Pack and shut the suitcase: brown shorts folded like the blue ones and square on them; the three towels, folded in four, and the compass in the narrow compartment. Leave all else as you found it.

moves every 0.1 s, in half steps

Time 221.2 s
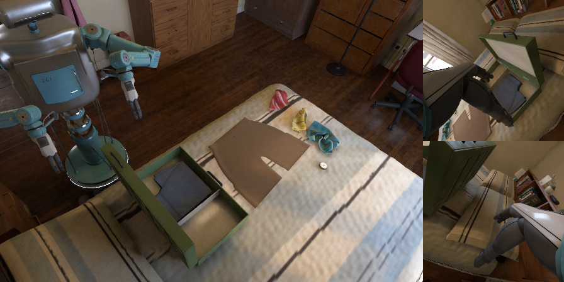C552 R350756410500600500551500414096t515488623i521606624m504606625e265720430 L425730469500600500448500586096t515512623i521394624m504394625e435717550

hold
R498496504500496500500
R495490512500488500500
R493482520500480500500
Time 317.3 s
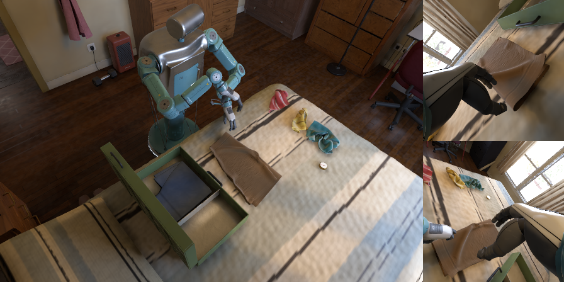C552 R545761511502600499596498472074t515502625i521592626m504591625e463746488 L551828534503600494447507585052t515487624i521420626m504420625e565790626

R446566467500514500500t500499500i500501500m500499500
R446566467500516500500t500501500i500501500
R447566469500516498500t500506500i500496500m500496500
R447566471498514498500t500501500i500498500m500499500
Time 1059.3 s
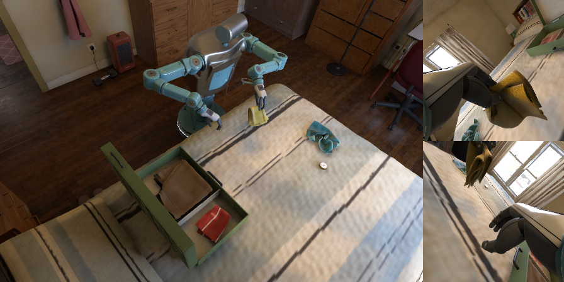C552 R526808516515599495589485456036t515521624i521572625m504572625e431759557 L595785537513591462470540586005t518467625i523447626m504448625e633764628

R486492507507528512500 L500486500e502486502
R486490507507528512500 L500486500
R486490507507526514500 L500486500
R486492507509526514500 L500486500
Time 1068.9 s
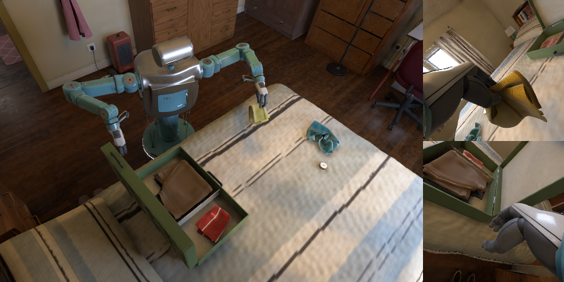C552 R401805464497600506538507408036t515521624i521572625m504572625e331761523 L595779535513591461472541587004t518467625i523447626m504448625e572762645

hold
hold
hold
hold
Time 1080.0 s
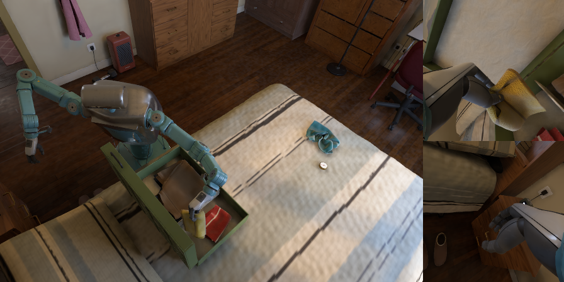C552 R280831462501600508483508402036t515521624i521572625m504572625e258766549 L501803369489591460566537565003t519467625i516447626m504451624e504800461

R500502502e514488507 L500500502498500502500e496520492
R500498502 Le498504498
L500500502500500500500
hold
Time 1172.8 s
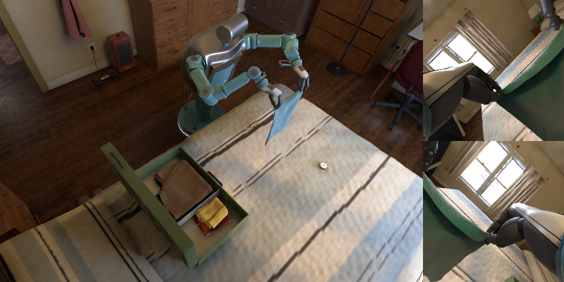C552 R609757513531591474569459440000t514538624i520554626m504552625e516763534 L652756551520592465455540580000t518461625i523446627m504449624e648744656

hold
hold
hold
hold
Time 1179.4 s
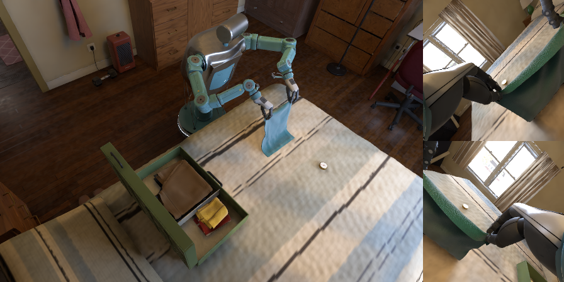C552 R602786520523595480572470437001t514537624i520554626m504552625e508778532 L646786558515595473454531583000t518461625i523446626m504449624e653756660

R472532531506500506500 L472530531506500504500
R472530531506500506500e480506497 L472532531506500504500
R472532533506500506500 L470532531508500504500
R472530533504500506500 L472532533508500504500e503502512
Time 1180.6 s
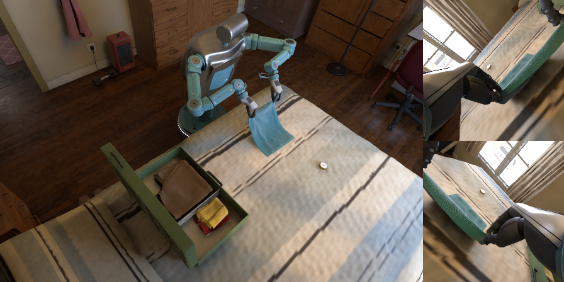C552 R584806540511599491574485435001t514537625i520554626m504552625e497787533 L628807579507599487451515586000t518461625i523446626m504449624e655762667

R472532531506500508500 L474532531508500504500
R472532531506500508500 L472532531510500504500
R472532531508500508500 L472532531510500504500
R472532531508500506500 L472532531508502504500
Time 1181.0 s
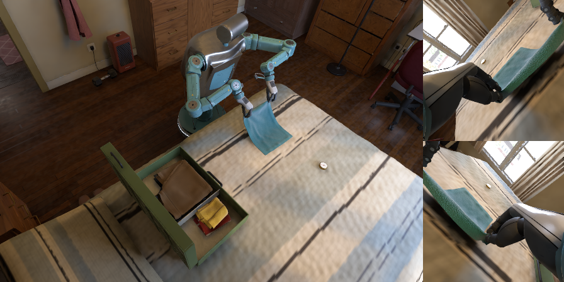C552 R579812546507600494575491435001t514537625i520554626m504552626e495790534 L623813585504600492451509587000t518461625i523446626m504449624e655764667

R474532533506500506500e488508501 L472532531508500504500
R474532531506500508500 L472532531510500504500
R472532531508500508500 L472532531510500506500
R472534531508500508500 L472532531508500506500
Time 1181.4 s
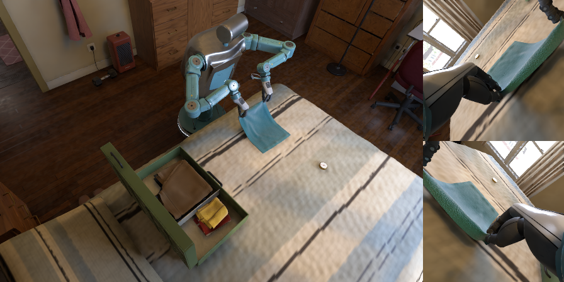C552 R573819553501600499575498434001t514537625i520553626m504552625e492793534 L617819591501600498451502587000t518462625i523446626m504449624e655767667

R472532531506500508500 L472532531508500504500e498510496
R474530531506500508500 L473532529510500504500
R479526525506500506500 L479526525508500504500
R483520519t503521492 L483520519
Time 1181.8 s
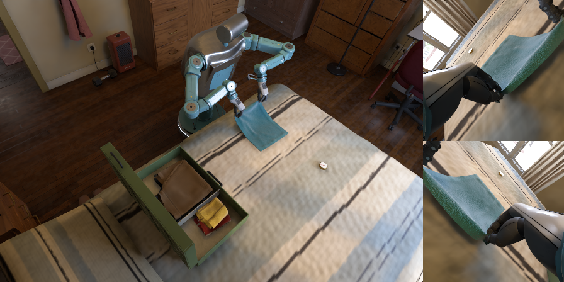C552 R567827560496600504575506434001t514537625i520553626m504552625e491796536 L611827599497600505451495587000t518462625i523446626m504449624e655770666

R492510510502500502500 L492510510
L496504504502500500500
R500500500
L500500500
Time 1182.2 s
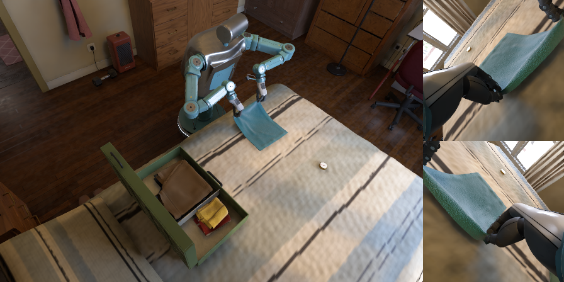C552 R566828562495600505575507434001t514537625i520553626m504552625e490797536 L609828600497600506451493587000t518462625i523446626m504449624e655771666

hold
hold
L500498498
hold
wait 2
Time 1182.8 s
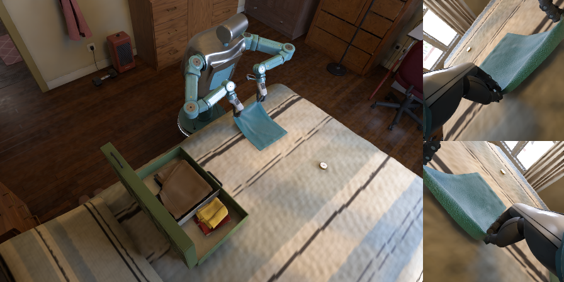C552 R565828562495600505575507434001t514537625i520553626m504552625e490797536 L609828600497600506451493587000t518462625i523446626m504449624e655771666

R506496494 L506494494
R513488487502500502500 L513488485502500502500
R519482479504498502500 L519482477504500502500
R523478473504498504500 L523478473506502502500
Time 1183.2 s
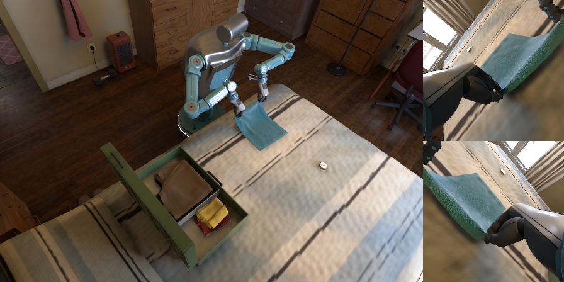C552 R567826560494600505575508435001t514537625i520553626m504552625e492795535 L611826598496600507451492587000t518462625i523446626m504449624e655769666

R526476469504500504500 L526476469504502502500
R528476469 L528476469504500502500
R527478471502500502500 L528478469504500502500e498478492
R525478471504500504500 L528478469506500502500
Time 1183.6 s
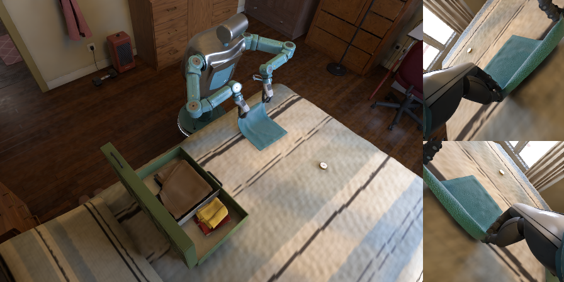C552 R573822554491599508575512435001t514537625i520553626m504551625e496792534 L617821592494599510452488587000t518462625i523446626m504449624e655765664

R528486469504500504500 L528486467506500502500
R528496467502500504500 L528494465504500502500
R528502467502500504500 L530502465504500502500
R528504467504500502500 L532504466504500502500
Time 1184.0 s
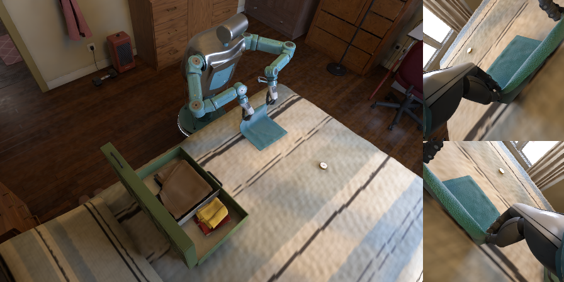C552 R579819546487599511575516436001t514537625i520553626m504551625e501790534 L623819584492599515452484586000t518462625i523446626m504449624e654764661

R530504467504500502500e518490499 L530504465504500502500
R530504467502500502500 L530504465504500502500
R528504467502500504500 L530504463502500502500
R528504467 L530504463502500502500
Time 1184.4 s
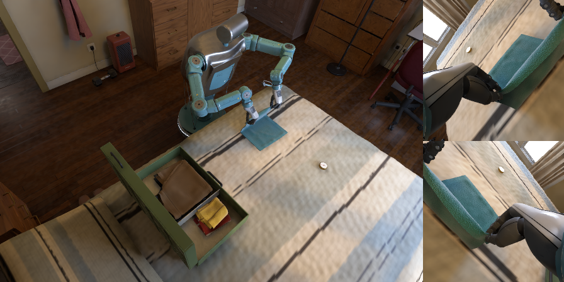C552 R584820540486598513574519436001t514537625i520553626m504551625e505789534 L629820577491598517453480586000t518462625i523447626m504450624e652765656

R528506467502500502500 L530506465504500502500
R528508467504500502500 L530508467504500502500e487498473
R526514469504500504500 L528516467504500502500
R523520471 L528522469
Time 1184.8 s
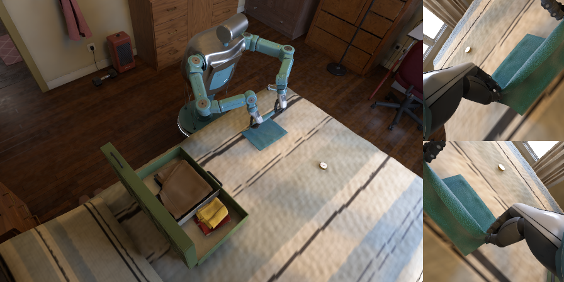C552 R591822533482597516574524437001t514537625i520553626m504551625e510787535 L636822569489597521453476585000t518462625i523447626m504450624e649765651

R523526473502500502500 L525528471504500502500
R523528473502500502500 L525524471
R523526473502500502500 L523524471502500500500
R523526473502500502500 L523526471502500502500
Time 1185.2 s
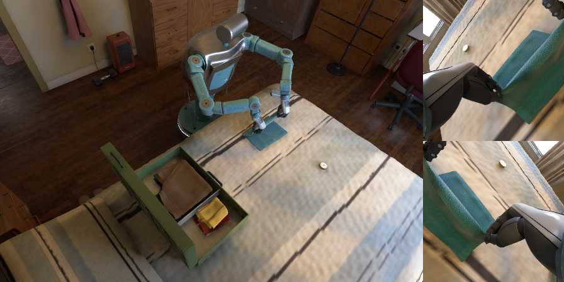C552 R595827527481597517573526437001t514537625i520553626m504551625e515788537 L640827564487597523453474585000t518462625i523447626m504450624e646769645

R521526473502500502500 L524526469504500502500
R521526475502500502500 L525528471
R521528475502500502500 L523528473502500500500
R521532477500500502500i500486494 L521532475502500500500
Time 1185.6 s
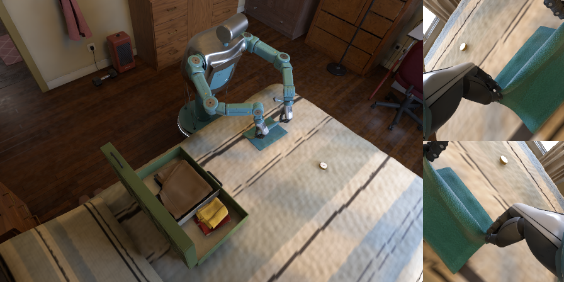C552 R600833521478596520573529438001t514537625i520553626m504551625e521788540 L646833557486596525454471584000t517462625i523447626m504450624e641773638

R517534479500500502500 L519534475502500500500
R515536481 L519536477
R515536481 L519536477500500500500
R517536483500500500500 L519534477500500500500
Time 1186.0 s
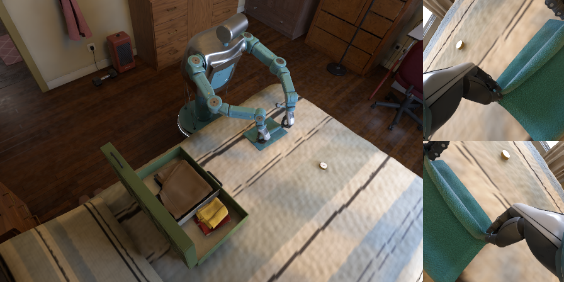C552 R604841517477595520572530438000t515536625i520553626m504551625e527789543 L650841552485595527454469583000t517462625i523447626m504450624e633777630

R515530485 L515530481
R509522488 L511522487
R504510494500500500500 L506512494
L502504498
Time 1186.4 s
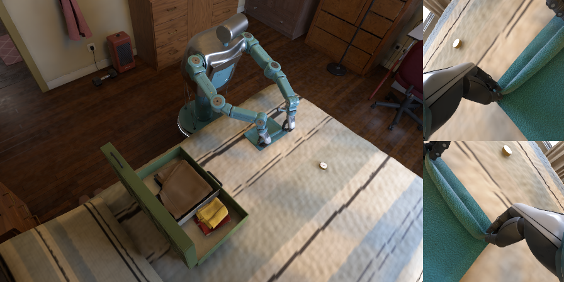C552 R606846515477595520572531438000t515536625i520553626m504551625e531790546 L652845549485595527454469583000t517462625i523447626m504450624e624780623

hold
hold
R498500498498500498500m500494497 L502498498498500498500i496515494
R498498498496500496500t502512495i500495497m500501498 L502496498496500498500t499487495i497507497m500496500
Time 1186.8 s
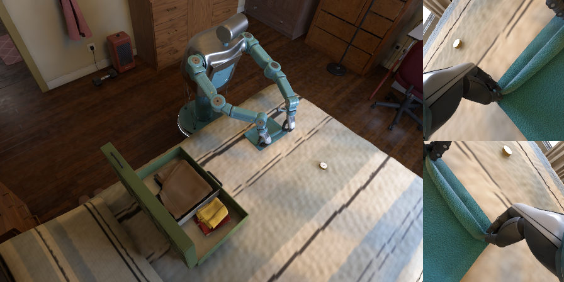C552 R606846515477595520573530438000t515537625i520553626m504551625e531790545 L653845549486595526454470584000t517462625i522446626m504450624e625780624

R498496498494500494500t501496499i501512501m500511500 L500496498494498496500t498505499i499491500m500485502
R498496498494502494500t500484500i501523501m500516500 L498496498494498496500t499517499i500483500m500480501
R498496496494502494500t500481500i500519500m500520500 L498496498492500496500t499520500i500481499m500484501
R500496498494500494500i500512499m500514500 L500496500492500496500t500516500m500488500
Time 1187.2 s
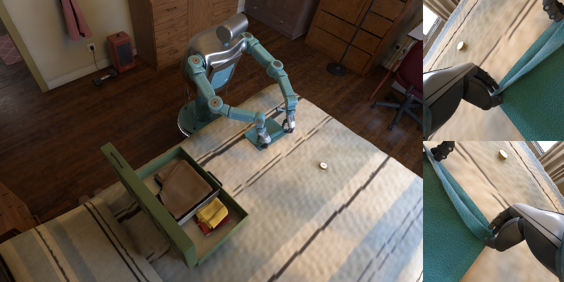C552 R606845514481597517573525436022t515529624i521568627m504564625e527791544 L653845548488597523452474584021t515470624i521435626m504434625e630780628

R500496498494500494500t500494500i500503499 L502498500494500498500t500507500i500494499m500494500
R500496500494500494500t500499500 L500496498494500498500t500501500m500497500
R500496498494500494500 L500496498492500496500
R500496498496500494500 L502496500492500496500e519492517
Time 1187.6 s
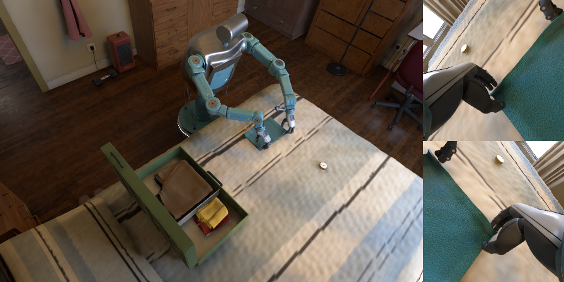C552 R606844513486598512574519436040t515519624i521574626m504574625e524793542 L653844548491598518452480585040t515481624i521426625m504426625e634780632

R500496498496500494500e488498491 L502496500492500498500
R500496498494500494500 L500496498494500498500
R500496498494500494500 L500496498494500496500
R502496498496500496500 L500496500492500496500
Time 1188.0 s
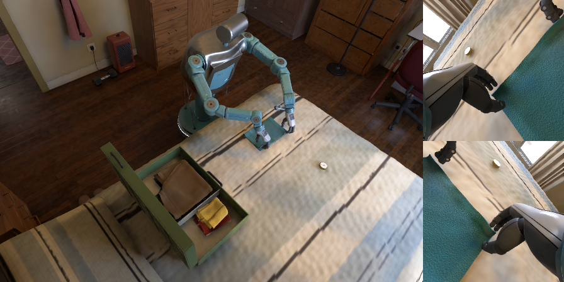C552 R606843513490599508575513435040t515519624i521574626m504574625e521793541 L653843548493599513451486586039t515480625i521426625m504426625e637778634

R500498498498500498500
L500498500
hold
R500500500
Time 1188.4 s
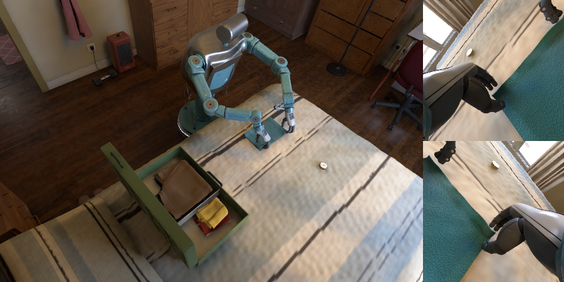C552 R606843513492599507575511435040t515519624i521574626m504574625e520793541 L653843547495599510451489587039t515480625i521426625m504426625e638778635

Lt500503500i500498500m500497500
R504500496498500498500 L502496504t500508500i500493500m500493500
R508502490496500496500 L505488510t500507500m500493500
R511504487496500496500 L509482516498500498500
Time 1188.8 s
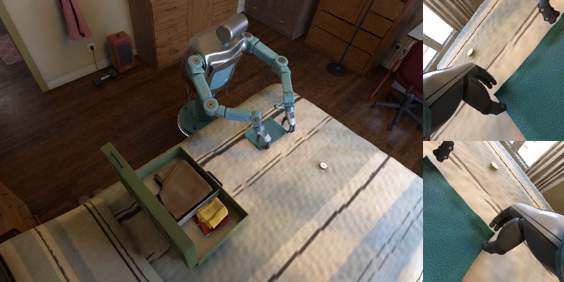C552 R607843511494600506575509435040t515519624i521574626m504575625e521793541 L654841549495599509451489587052t515487625i521420625m504419625e639778637

R515504483494500494500 L509478520496502498500
R517504481494500494500 L507476522
R515504481494500494500 L509474520498500500500
R513504483494500494500 L507476522498500500500
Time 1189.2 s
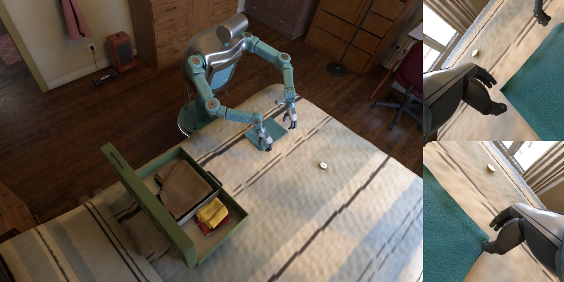C552 R611844507498600502575503434040t515519624i521574626m504575625e523793542 L656836553496600507451492587053t515487625i521419625m504419625e644775643

R511504487 L507480524498500500500
R508504492496498496500 L507482526498500500500
R506504494 L507482528
R502508494498500498500 L507482528500498500500
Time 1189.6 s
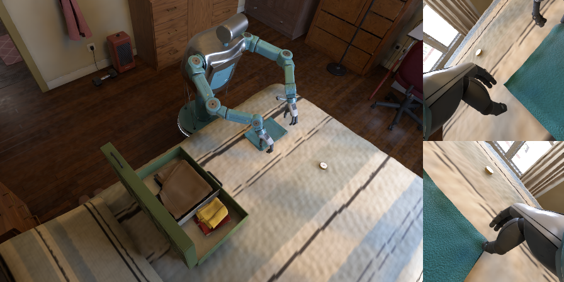C552 R612845505500600500576500435040t515519624i521574626m504575625e524794543 L657832559497600506451493587053t515487625i521419625m504419625e648773649

R506506496498500496500 L507484528e515484527
R504506494 L505484528500498500500
R504506494498500498500 L505484528
R504506496496500498500 L507484528498500500500
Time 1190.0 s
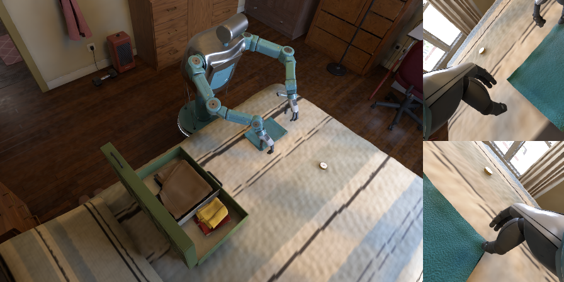C552 R613846504502600498576497435040t515519624i521574626m504575625e525794543 L658828565497600505450494587053t515487625i521419625m504419625e652770655

R502506496 L507486528498500500500
R502504496 L507486530
R502502498500500498500 L507486530500498500500
R502502500 L507488530
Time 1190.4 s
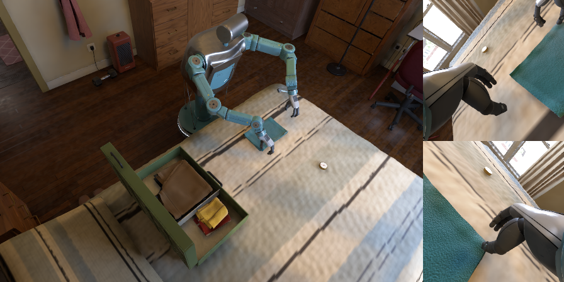C552 R614847503503600497576496435040t515519624i521574626m504575625e525795544 L660825571497600504450495586053t515487625i521419625m504419625e654769662

R500504500 L507488530500498498500
R500504500498500498500 L507488530
L507488530
R500492502500498500500 L505490530
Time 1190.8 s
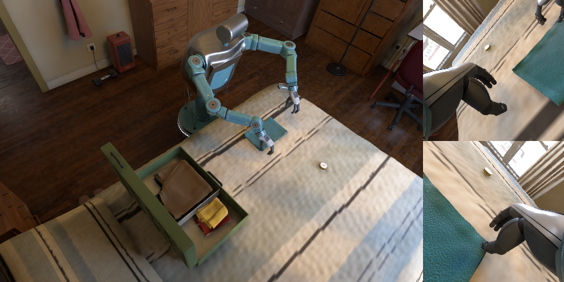C552 R614848504504600497576495435040t515519624i521574626m504575625e524795544 L661823578498600504449496586053t515487625i521419625m504419625e656768669

R502482502502496502500 L503496530
R502472504502494502500 L503498528
R502470506502492504500 L503500528500498500500
R502474506502494504500 L501500524e503494524
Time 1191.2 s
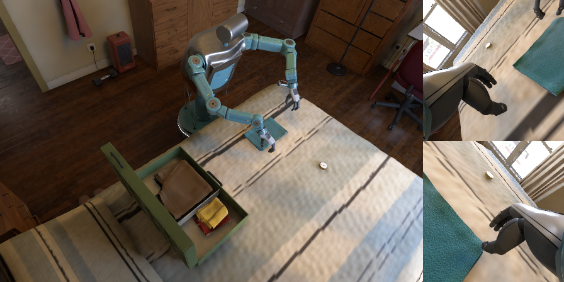C552 R614842505502600498579497439040t515519624i521574626m504575625e524793543 L662822584498600504448496586053t515487625i521419625m504419625e657767675

R504480504502496502500 L501502518e503494520
R502488502 Le502496510
L500500502
hold
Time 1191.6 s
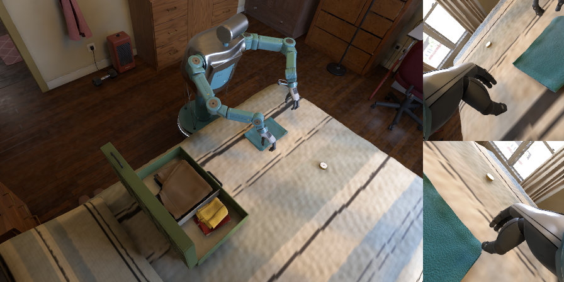C552 R614840505502600499580498440040t515519624i521574626m504575625e525792542 L662822585498600504448496586053t515487625i521419625m504419625e657766677

L500500500
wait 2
R500500500500498500500
L500502500
hold
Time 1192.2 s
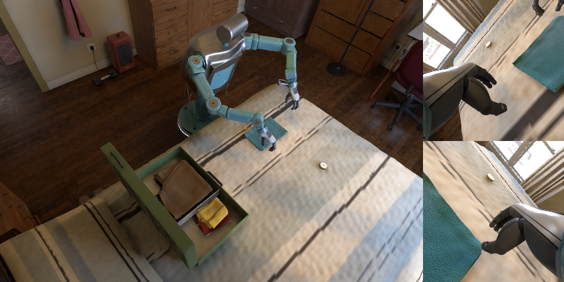C552 R615840505502600499580498440040t515519624i521574626m504575625e525792542 L662823585498600504448496586053t515487625i521419625m504419625e657766677

hold
hold
R504496510500494502500t500496500i500503500m500503500 L500498504
R507492522498486504500 L500498508
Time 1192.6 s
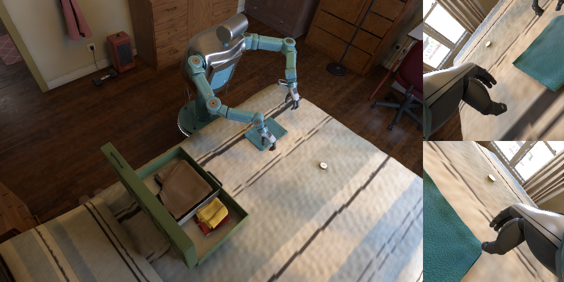C552 R615840506501600499581498442041t515519624i521575626m504575625e525792542 L662823586498600504448496586053t515487625i521419625m504419625e657767678

R510486535498476504500t500497500 L497496512
R512482541496470504500 L497496514498498500500
R514480543496468506500 L497494516
R514482545496468508500 L497496516500498502500
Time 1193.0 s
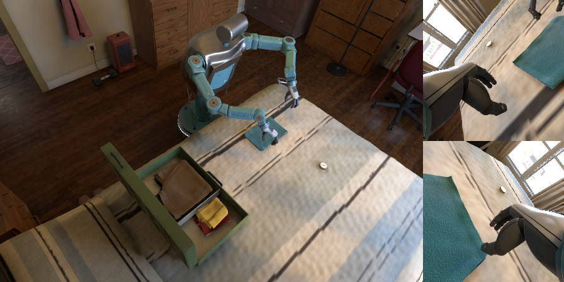C552 R617836514498600496591500459046t515516624i521577626m504577625e525791542 L661822588498600503448497585053t515487625i521419625m504419625e657766681

R516482547498468506500e510484500 L499496514
R514482547498468506500 L499496514500498500500
R514480545496468506500 L497494516
R514480545496468506500 L497496516500498500500
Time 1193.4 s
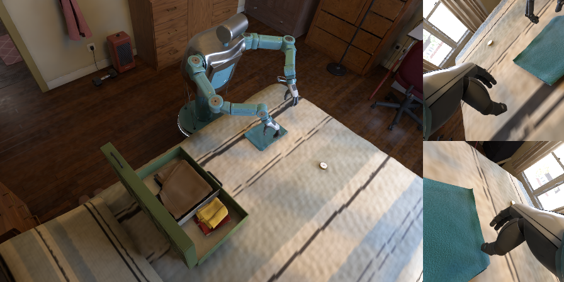C552 R620832523495600492598503481046t515516624i521577626m504577625e528788543 L661821592498600503447497585053t515487625i521419625m504419625e657766684

R514482545498468506500 L497496514
R514484545498468506500 L497496514500498500500
R520492547496468504500 L497494514
R526504547494468500500 L499494516
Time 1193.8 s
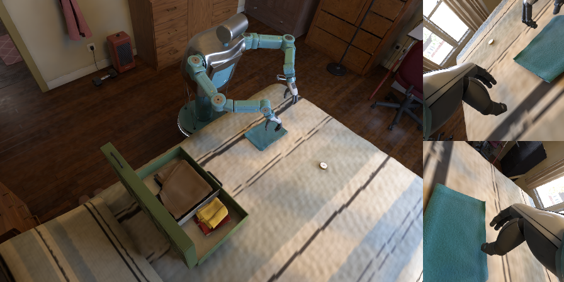C552 R624829534494599487599507508046t515516624i521577626m504577625e532786544 L660820595498600503446497584053t515487625i521419625m504419625e657766687

R528512545496468498500 L497496516
R528514543496470498500 L497496514
R530512546494470498500 L497496514
R530512548494468498500 L499496514
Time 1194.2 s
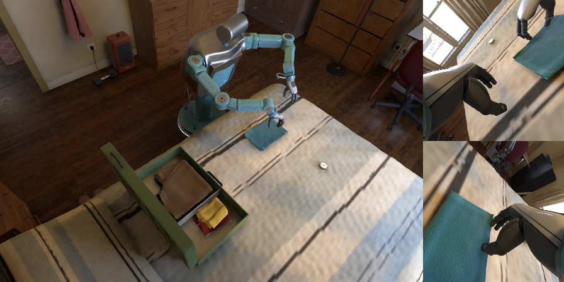C552 R630832543499598482595506530046t515516624i521577626m504577625e537787549 L660819598498600503446497584053t515487625i521419625m504419625e657766690

R528512547496468498500 L499496516
R528514545496468498500 L497496516
R528514545494468498500 L497496514
R528514545494468498500e533488530 L499496514
